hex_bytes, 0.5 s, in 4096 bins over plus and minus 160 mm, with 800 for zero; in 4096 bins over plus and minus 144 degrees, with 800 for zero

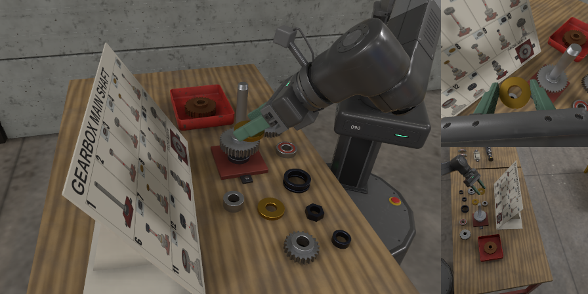R 56 348 513, -63 71 31, 45 1 89, 52. Base. Camera 537, 1 61 79, 100 -2 0

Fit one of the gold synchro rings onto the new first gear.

B10C448618008008009DA800800800
